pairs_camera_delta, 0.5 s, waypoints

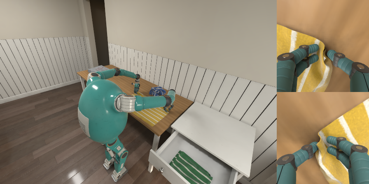R 330 206 1306, -6 85 51, -96 8 -26, 14, tips 0 -16 146, 12 15 147, -12 16 147. L -22 4 1601, -5 86 51, 46 -43 78, 16, tips 0 17 146, 12 -16 147, -12 -16 147. Base. Camera 1666, 5 -85 -52

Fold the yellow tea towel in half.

R: position x=+7 y=+0 z=+3 rotation rx=+0.1 ry=-0.1 rz=-0.1 grip=+17 thumb thumb_x=+0 thumb_y=-7 thumb_z=+0 index index_x=+0 index_y=+7 index_z=+0 middle middle_x=+0 middle_y=+7 middle_z=+0 | L: position x=+4 y=-2 z=+6 grip=+17 thumb thumb_x=+0 thumb_y=+7 thumb_z=+0 index index_x=+0 index_y=-7 index_z=+0 middle middle_x=+0 middle_y=-9 middle_z=+0 | base forward=+0 left=+0 turn_left=+0.0
